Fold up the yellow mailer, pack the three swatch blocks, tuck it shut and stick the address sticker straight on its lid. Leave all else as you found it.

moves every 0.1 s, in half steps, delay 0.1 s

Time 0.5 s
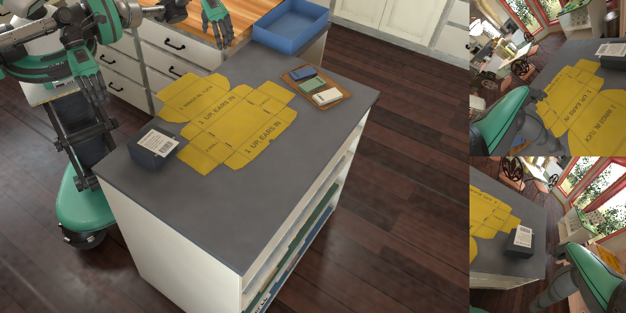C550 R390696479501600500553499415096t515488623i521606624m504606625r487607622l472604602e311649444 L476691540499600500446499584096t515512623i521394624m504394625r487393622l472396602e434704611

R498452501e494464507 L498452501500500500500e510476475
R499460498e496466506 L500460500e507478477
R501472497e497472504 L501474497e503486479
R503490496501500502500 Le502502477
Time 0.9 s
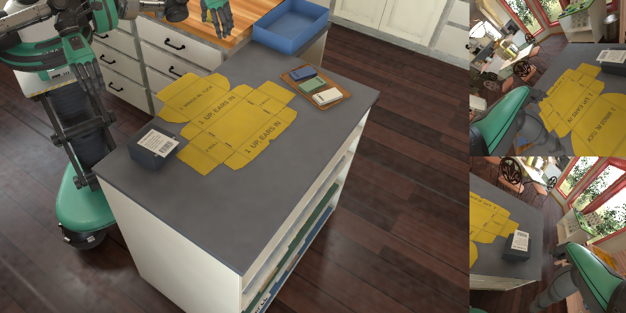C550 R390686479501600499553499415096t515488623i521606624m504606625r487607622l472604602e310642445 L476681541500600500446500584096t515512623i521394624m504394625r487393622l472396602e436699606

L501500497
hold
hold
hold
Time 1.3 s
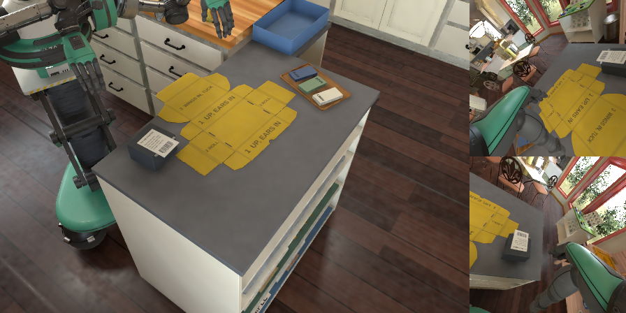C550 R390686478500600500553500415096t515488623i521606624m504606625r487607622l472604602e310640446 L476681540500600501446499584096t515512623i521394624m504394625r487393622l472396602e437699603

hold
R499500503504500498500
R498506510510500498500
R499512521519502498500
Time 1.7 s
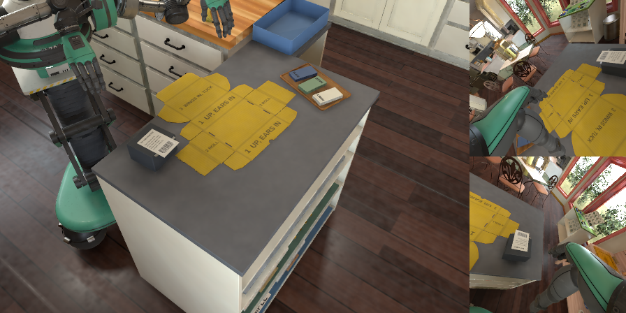C550 R390686479501600502553501415096t515488623i521606624m504606625r487607622l472604602e310640445 L476681540500600500446499584096t515512623i521394624m504394625r487393622l472396602e437699603

R497514532532504498500e493518490
R496514544545506497500e483524483
R495512555556510496500e482534480
R493506565566514496500e476540478
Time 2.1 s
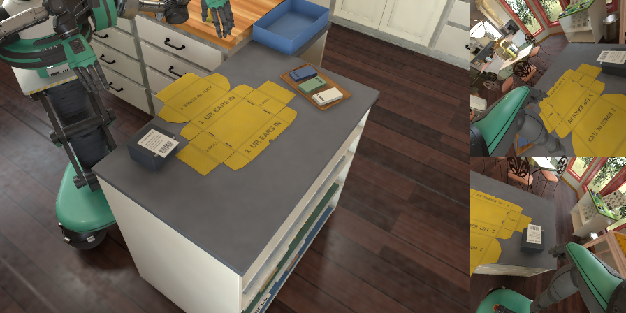C550 R390689488504596529551523417096t515488623i521606624m504606625r487607622l472604602e308645443 L476681540500600500446499584096t515512623i521394624m504394625r487393622l472396602e437699603

R492496572578518497500e472544478
R492478579588522499500e468550478
R493456576598528503500e463560477
R495432564607534507500e458564480
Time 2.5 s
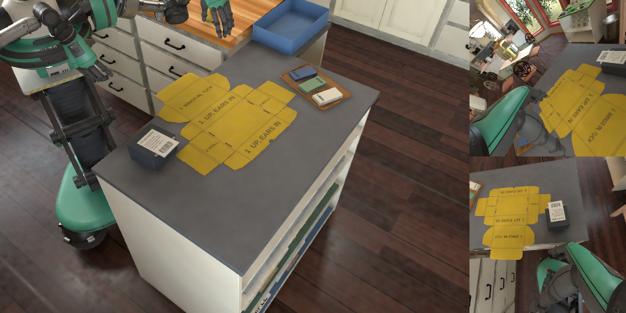C550 R389685506514562577540567438096t515488623i521606624m504606625r487607622l472604602e303654439 L476681540500600500446499584096t515512623i521394624m504394625r487393622l472396602e437699603

R499410545613538511500e453564484
R503390516620542517500e448568489
R507380481626544523500e444572493
R514378440630546528500e440570499
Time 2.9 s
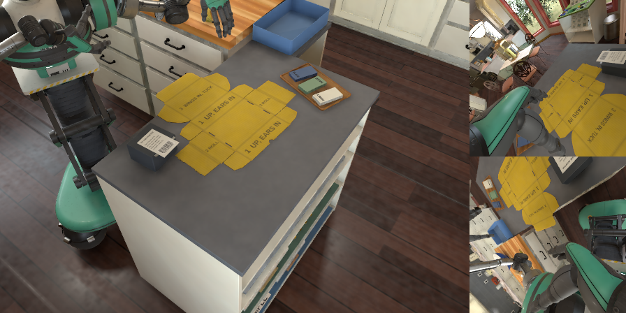C550 R390662514539487591522597505096t515488623i521606624m504606625r487607622l472604602e294667435 L476681540500600500446499584096t515512623i521394624m504394625r487393622l472396602e437699603

R519390399634546532500e436568505
R517412362637546538500e434566511
R515446332638544540500e432562516
R508486313638542541500e431554521
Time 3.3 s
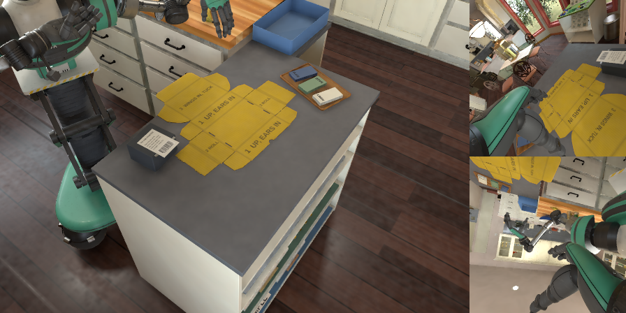C550 R395638488574438526517555582096t515488623i521606624m504606625r487607622l472604602e280681436 L476681540500600500446499584096t515512623i521394624m504394625r487393622l472396602e437699603

R498526307635540543500
R485562311629540541500
R470588322623542537500
R455604338615544533500e440528532
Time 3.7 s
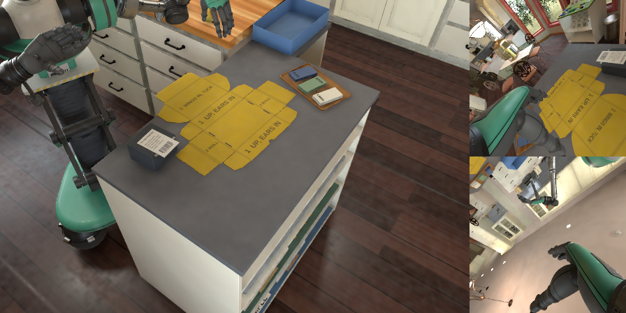C550 R393648443585477452541472587096t515488623i521606624m504606625r487607622l472604602e265690441 L476681540500600500446499584096t515512623i521394624m504394625r487393622l472396602e437699603

R440610358603542532500e446522532
R430610383591540530500e450514530
R422608408580538529500e454508528
R420600433571534529500e459502526
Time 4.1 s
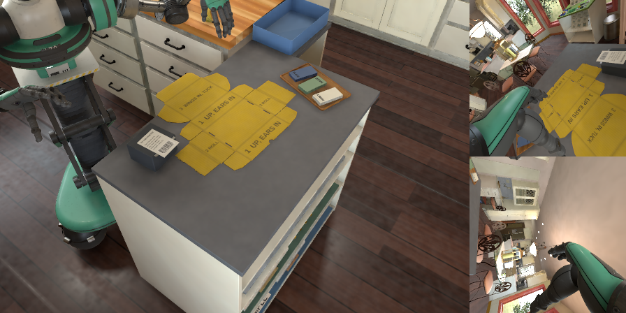C550 R379674414565539435571438533096t515488623i521606624m504606625r487607622l472604602e252694448 L476681540500600500446499584096t515512623i521394624m504394625r487393622l472396602e437699603

R424592456564528528500e464498523
R429578476557524524500e470494521
R436566490550520521500e474494516
R445554499540514519500e480494514
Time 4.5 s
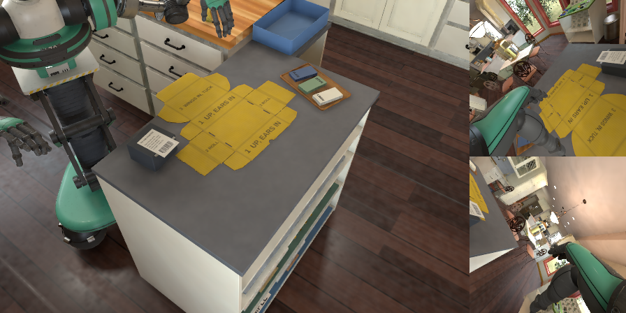C550 R362694406542577452584447489096t515488623i521606624m504606625r487607622l472604602e244693453 L476681540500600500446499584096t515512623i521394624m504394625r487393622l472396602e437699603

R456542505534510517500e485494509
R468530506526508512500e488492508
R477522506518506509500e494496505
R486510504
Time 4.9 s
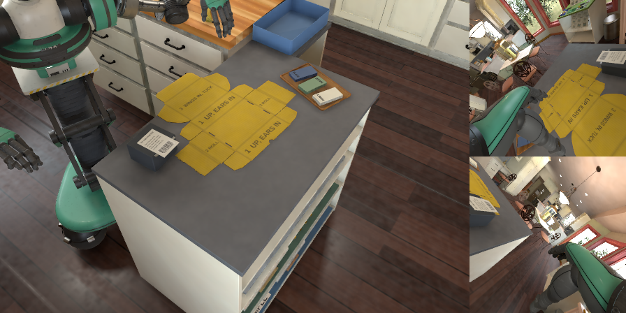C550 R353703408530590468588461472096t515488623i521606624m504606625r487607622l472604602e240692455 L476681540500600500446499584096t515512623i521394624m504394625r487393622l472396602e437699603

R494502501504500503500
R500500500
hold
L500500500
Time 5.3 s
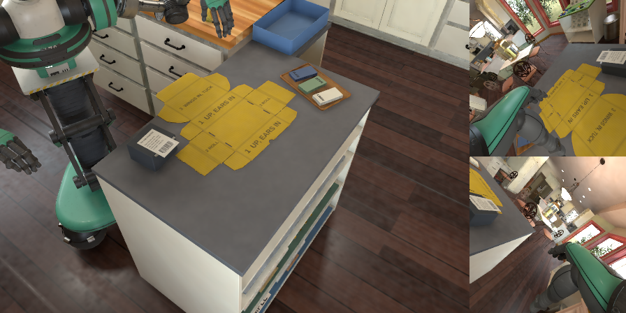C550 R352704409528591471588463471096t515488623i521606624m504606625r487607622l472604602e240691456 L476681540500600500446499584096t515512623i521394624m504394625r487393622l472396602e436699603

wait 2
L499500498
L499500489500502500500
L502502475498504496500e507500490
L502504457497508495500e508502488
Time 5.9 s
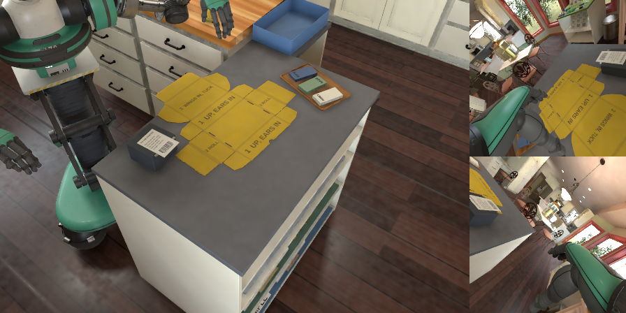C550 R352704409528591471588463471096t515488623i521606624m504606625r487607622l472604602e240691456 L476681539500600500447500585096t515512623i521394624m504394625r487393622l472396602e437698603

L498506439494510492500e509498487
L496508425493512490500e509498487
L492514411492516488500e511498482
L485516401490520487500e512496479
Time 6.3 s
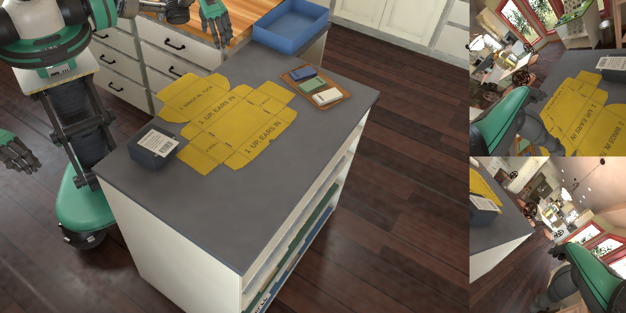C550 R352704409528591471588463471096t515488623i521606624m504606625r487607622l472604602e240692456 L476683524506600497455506589096t515512623i521394624m504394625r487393622l472396602e439698600

L477518394487522486500e511498477
L469522391487522486500e511496477
L461524392487524486500e511496477
L451528395485526487500e510496480
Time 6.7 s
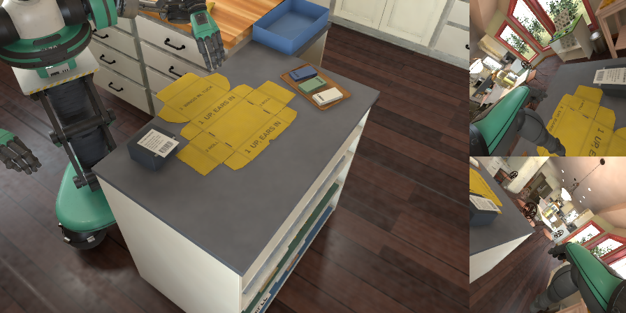C550 R352704408528591471588463471096t515488623i521606624m504606625r487607622l472604602e240692456 L470688501514598487471516594096t515512623i521394624m504394625r487393622l472396602e442696595

L445530402484526490500e509496481
L441534411485526492500e508496483
L440534422486524493500e507498486
L440534433486522493500e506498489
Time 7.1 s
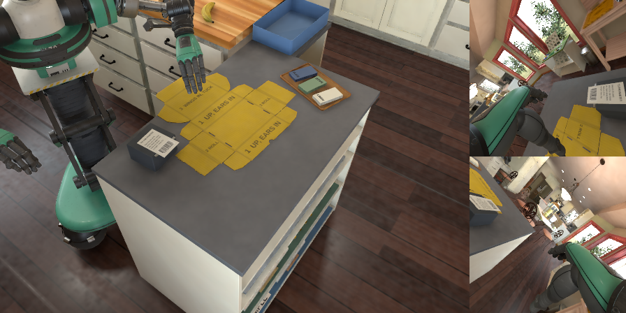C550 R352704408528591471588463471096t515488623i521606624m504606625r487607622l472604602e240692456 L459695480518595475491527596096t515512623i521394624m504394625r487393622l472396602e444694591

L443530445487520495500e506492489
L449528457490518498500e506492493
L456524467491516500500e505492496
L467520476493512499500e503494496
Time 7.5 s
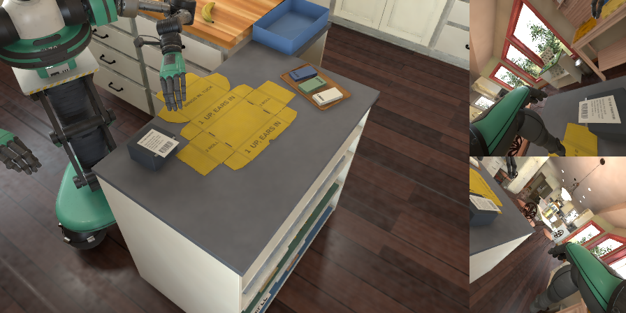C550 R352704408528591471588463471096t515488623i521606624m504606625r487607622l472604602e240692456 L447702469516593466506534594096t515512623i521394624m504394625r487393622l472396602e446692588

L477514484496508500500e502496499
L486506493
L495502498498502501500
hold
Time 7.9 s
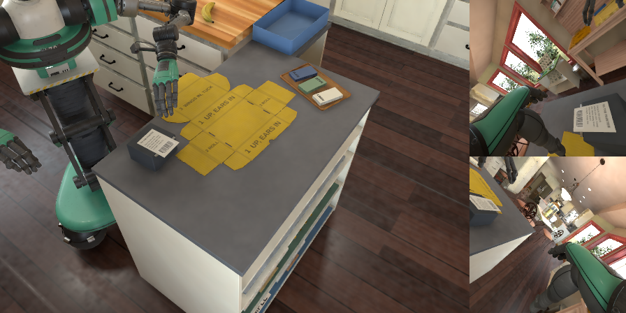C550 R352704408528591471588463471096t515488623i521606624m504606625r487607622l472604602e240692456 L442704466514592462510536593096t515512623i521394624m504394625r487393622l472396602e446692587

hold
hold
E492501
E473503
E444506
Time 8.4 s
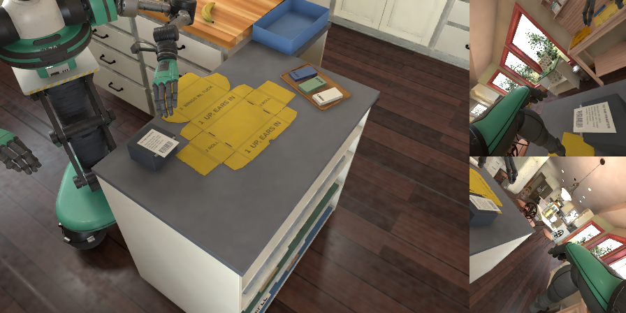C550 R352704408528591471588463471096t515488623i521606624m504606625r487607622l472604602e240692456 L442704466514591462511537592096t515512623i521394624m504394625r487393622l472396602e446692588

E412509
E383512
E361514
E347516
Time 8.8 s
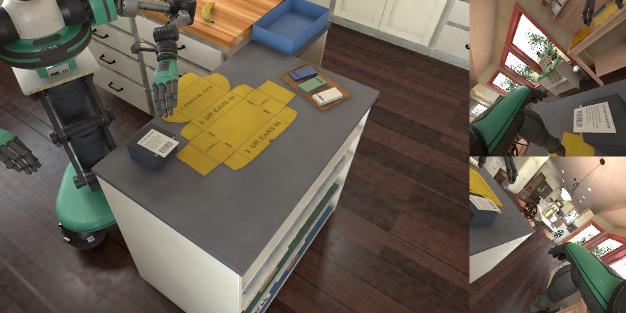C550 R352704409528591471588463471096t515488623i521606624m504606625r487607622l472604602e240692456 L442704466514591462511537592096t515512623i521394624m504394625r487393622l472396602e446692588

E342516
E346516
E360514
E382512
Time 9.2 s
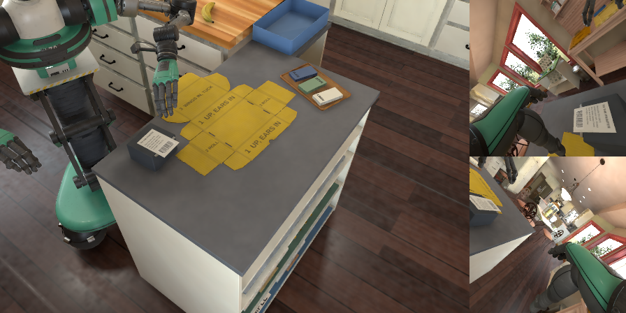C550 R352704409528591471588463471096t515488623i521606624m504606625r487607622l472604602e240692456 L442704466514591462511537592096t515512623i521394624m504394625r487393622l472396602e446692588

E412509
E446506
hold
hold
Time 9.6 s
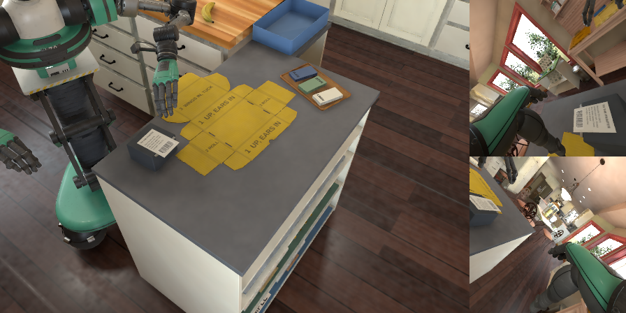C550 R352704408528591471588463471096t515488623i521606624m504606625r487607622l472604602e240692456 L442704466514591462511537592096t515512623i521394624m504394625r487393622l472396602e446692588

hold
hold
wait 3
B502496506
B505487518
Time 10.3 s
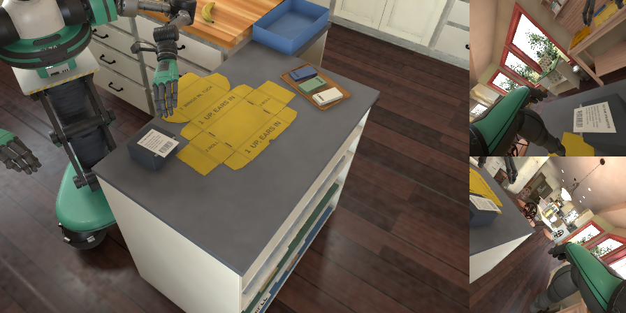C550 R352704409528591471588463471096t515488623i521606624m504606625r487607622l472604602e240692456 L442704466514591462511537592096t515512623i521394624m504394625r487393622l472396602e446692588

B509477534
B513467547
B517460558
B520455565
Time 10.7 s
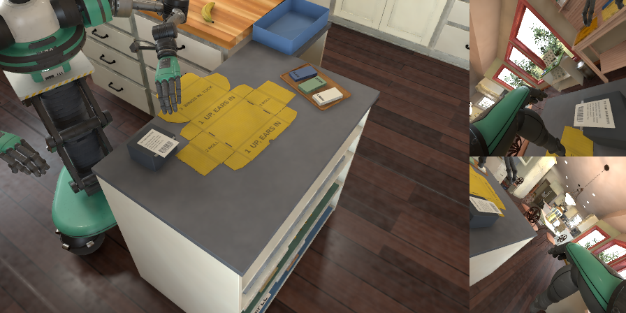C550 R359704404531591473591463479096t515488623i521606624m504606625r487607622l472604602e243692440 L444704470517591463502537593096t515512623i521394624m504394625r487393622l472396602e436692590

B522453570
B522453570
R502500500 B520455567
B518459560
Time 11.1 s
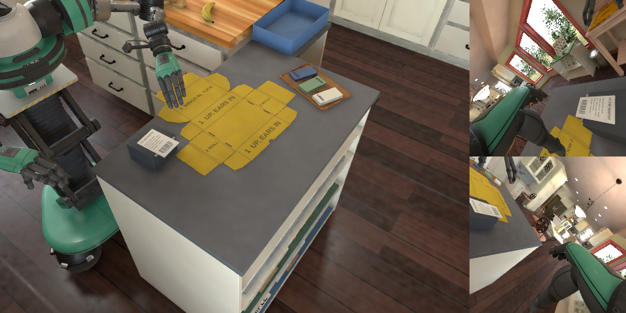C550 R376704393536591481593463498096t515488623i521606624m504606625r487607622l472604602e255692405 L445704476525591468483537591096t515512623i521394624m504394625r487393622l472396602e413692593

B515466551
B511474538
B506484524
B502494510
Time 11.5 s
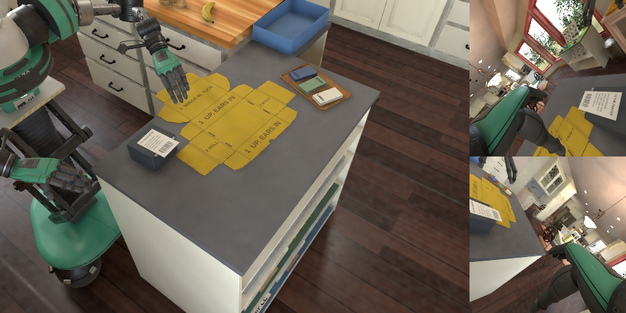C550 R390705388538591487592463513096t515488623i521606624m504606625r487607622l472604602e269692382 L446704480530591472469537588096t515512623i521394624m504394625r487393622l472396602e396692591

B500497505
B500493510
B500487519
B500481526
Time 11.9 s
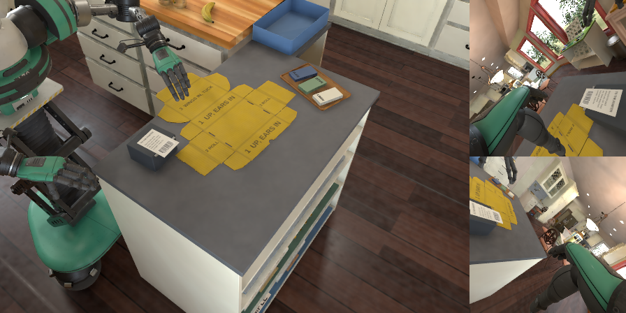C550 R393704390539591487592463516096t515488623i521606624m504606625r487607622l472604602e272692378 L446704484530591473466537586096t515512623i521394624m504394625r487393622l472396602e392692591

B501475532
B501471539
B501467546
B502463553
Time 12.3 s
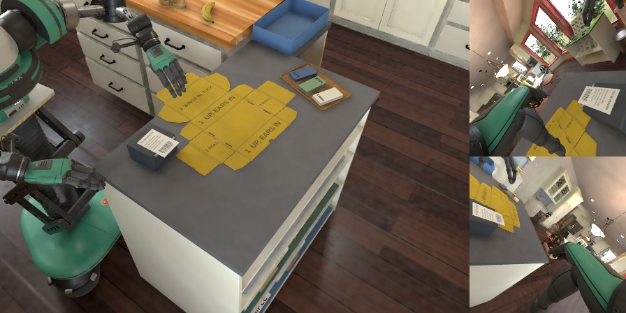C550 R398704388540591491590463524096t515488623i521606624m504606625r487607622l472604602e279692366 L442704487533591476458537583096t515512623i521394624m504394625r487393622l472396602e378692590

B503459558
B503455563
B503452567
B503449572
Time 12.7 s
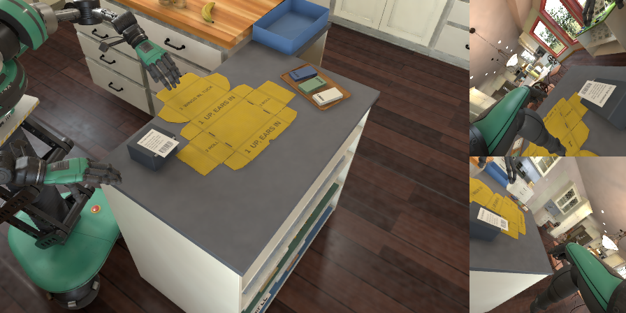C550 R409704390541591498584463540096t515488623i521606624m504606625r487607622l472604602e295692347 L435704495537591482444537574096t515512623i521394624m504394625r487393622l472396602e354692585

B503446575
B504444578
B505443580
B505442582
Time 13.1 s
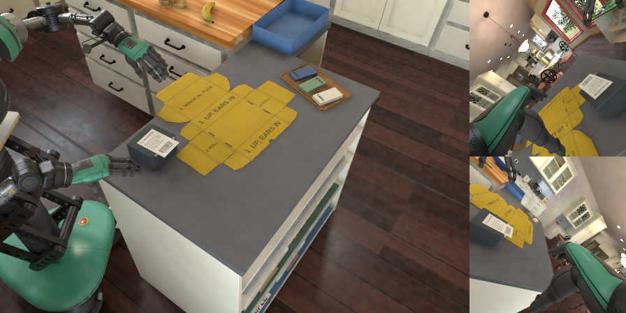C550 R421704394540591508573463558096t515488623i521606624m504606625r487607622l472604602e321692326 L423704502540591491429537559096t515512623i521394624m504394625r487393622l472396602e324692572

B504441583
B504441583
B505441583
B505442582
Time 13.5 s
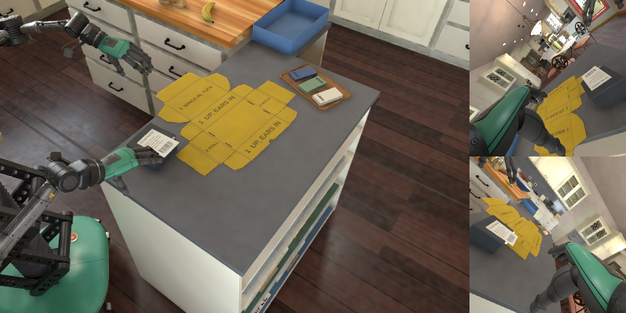C550 R434704402537591517556463574096t515488623i521606624m504606625r487607622l472604602e354692311 L409704507541591501416537540096t515512623i521394624m504394625r487393622l472396602e295692549

B504443580
B504445577
B504447574
B503450571
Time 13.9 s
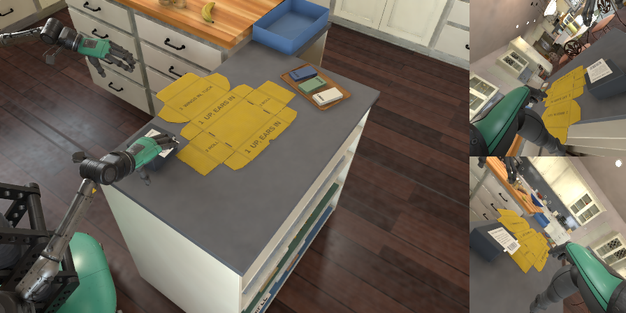C550 R445704413531591526536463586096t515488623i521606624m504606625r487607622l472604602e389692305 L394704508539591511409537518096t515512623i521394624m504394625r487393622l472396602e274692522

B503452567
B503456562
B502460556
B501464551
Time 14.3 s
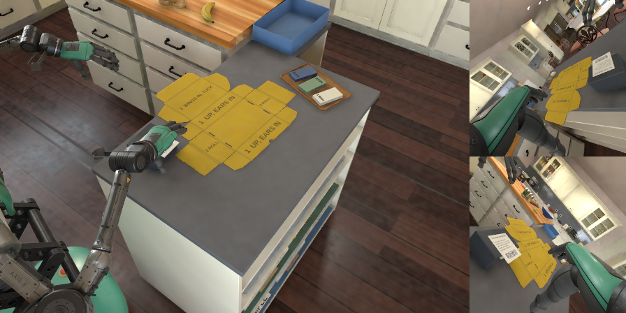C550 R451704423525591532518463591096t515488623i521606624m504606625r487607622l472604602e418692307 L382704506536591519407537499096t515512623i521394624m504394625r487393622l472396602e261692495

B501468545
B501473538
B501477531
B501482524
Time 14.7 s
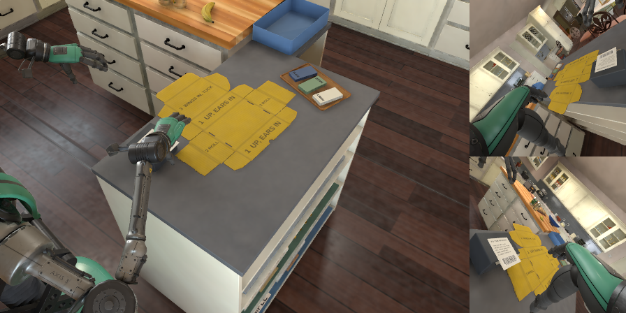C550 R454704431520591535505463593096t515488623i521606624m504606625r487607622l472604602e438692311 L374704504533591524408537486096t515512623i521394624m504394625r487393622l472396602e256692476

B500488517
B500494510
B500497504
B500495501
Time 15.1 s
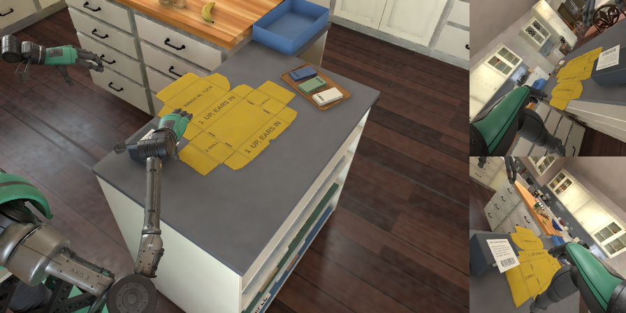C550 R455705435518591536500463593096t515488623i521606624m504606625r487607622l472604602e445692314 L371704503531591526409537481096t515512623i521394624m504394625r487393622l472396602e255692468

B500489500
B500482501
B500476502
B500470502
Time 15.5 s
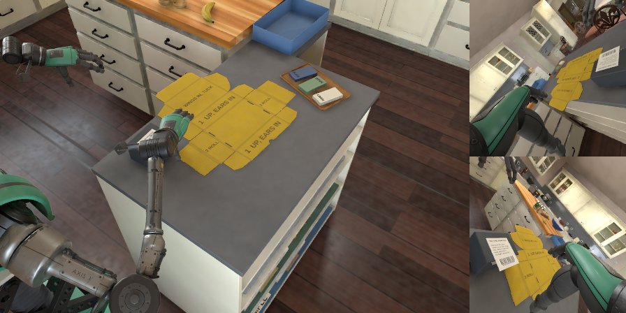C550 R457704433519591536499464593096t515488623i521606624m504606625r487607622l472604602e449692311 L373705501532591525409537480096t515512623i521394624m504394625r487393622l472396602e258692465

B500465503
B500460504
B500455504
B500451504
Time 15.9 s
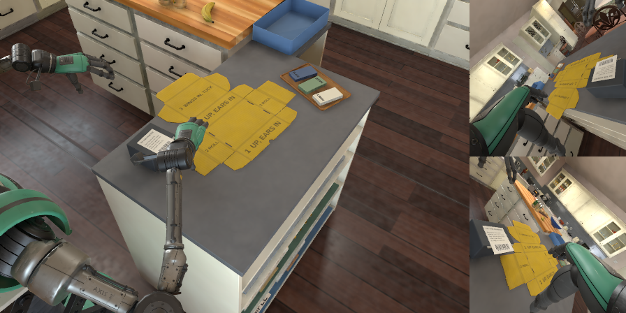C550 R469704425518591536499463593096t515488623i521606624m504606625r487607622l472604602e461692303 L384704491531591526409537479096t515512623i521394624m504394625r487393622l472396602e269692455

B500447504
B500444504
B500442505
B501441505
